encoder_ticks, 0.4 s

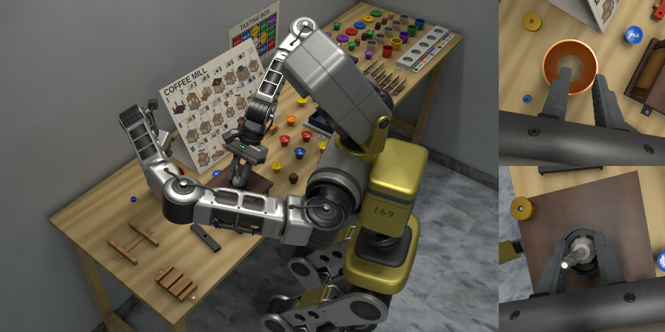R joints 112 29 -113 124 -89 43 20, 349 15 126, 11 45 -89, 97 -26 0, 28. L joints 98 22 -94 62 -62 76 -52, 564 52 185, 0 -45 -89, -100 0 0, 25. Torso joints 321. Base. Camera -89 894 1140, 30 -65 -70, -91 -41 0
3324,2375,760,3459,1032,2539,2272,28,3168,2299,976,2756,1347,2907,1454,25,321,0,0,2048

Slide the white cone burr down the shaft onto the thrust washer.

3322,2377,758,3460,1026,2537,2273,43,3168,2299,976,2755,1347,2908,1454,25,321,0,0,2048
